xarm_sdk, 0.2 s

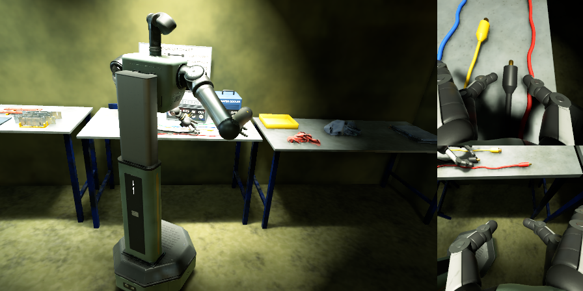R 376 -344 1003, 60 41 -68, 57 -82 1, 43, tips 0 -31 144, 23 101 131, 0 30 146, -23 100 131. L 579 6 872, 41 -59 -69, -86 -51 -7, 43, tips 0 31 145, 23 -101 131, 0 -29 147, -23 -101 131. Base. Camera -1227 -900 1669, 85 34 -41, 40 -92 7
right.set_servo_cartesian([375.9, -344.4, 1002.7, 179.3, -46.8, 35.1])
right.set_gripper_position(289)
right.move_thumb(0.0, -31.0, 144.5)
right.move_index(23.0, 101.0, 130.7)
right.move_middle(0.0, 29.6, 146.1)
right.move_ring(-23.0, 100.2, 131.3)
left.set_servo_cartesian([579.1, 6.1, 871.5, -174.6, -45.7, -63.1])
left.set_gripper_position(288)
left.move_thumb(0.0, 31.4, 144.7)
left.move_index(23.0, -100.5, 131.1)
left.move_middle(0.0, -29.0, 146.6)
left.move_ring(-23.0, -100.5, 131.1)
base.move(0.0, 0.0, 0.0)

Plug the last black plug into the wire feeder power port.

right.set_servo_cartesian([375.9, -344.5, 1002.7, 179.2, -46.7, 35.2])
right.set_gripper_position(290)
right.move_thumb(0.0, -31.1, 144.4)
right.move_index(23.0, 103.2, 128.5)
right.move_ring(-23.0, 103.4, 128.2)
left.set_servo_cartesian([574.9, 12.6, 867.7, -174.6, -45.7, -63.3])
left.set_gripper_position(283)
left.move_thumb(0.0, 30.9, 144.7)
left.move_index(23.0, -103.2, 128.4)
left.move_middle(0.0, -29.1, 146.8)
left.move_ring(-23.0, -103.2, 128.4)
base.move(0.0, -0.1, 0.0)
